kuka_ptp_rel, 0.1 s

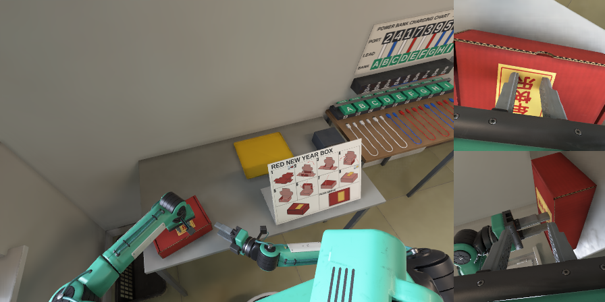R joints 21 18 -73 115 -37 -45 -25, 458 129 937, 77 62 -16, -17 -4 -99, 50. L joints 62 52 -80 107 70 -83 67, 536 265 887, 1 0 -100, -22 98 0, 30. Torso joints 701. Base. Camera 89 167 1872, 61 -15 -78, -31 -95 -5

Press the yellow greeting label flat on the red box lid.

L: PTP_REL {A1 -0.01, A2 -0.08, A3 -0.01, A4 0.04, A5 -0.04, A6 -0.03, A7 0.12}
L: GRIP(30.0)
